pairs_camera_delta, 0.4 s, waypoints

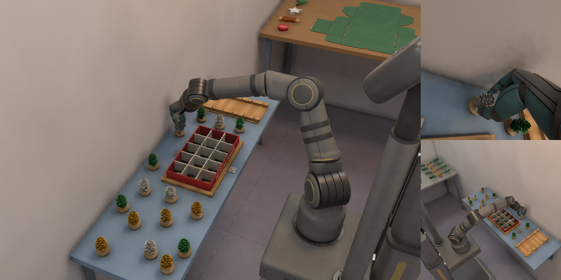R -106 -51 1476, 0 76 65, -59 -52 62, 13, tips 13 21 104, 12 57 105, 6 37 57. Base. Camera 966, 0 -76 -65

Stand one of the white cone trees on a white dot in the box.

position x=+1 y=-6 z=-5 grip=-13 thumb thumb_x=+0 thumb_y=+11 thumb_z=-3 index index_x=+1 index_y=-11 index_z=-3 middle middle_x=+0 middle_y=+0 middle_z=-4 | base forward=+0 left=+0 turn_left=+0.0
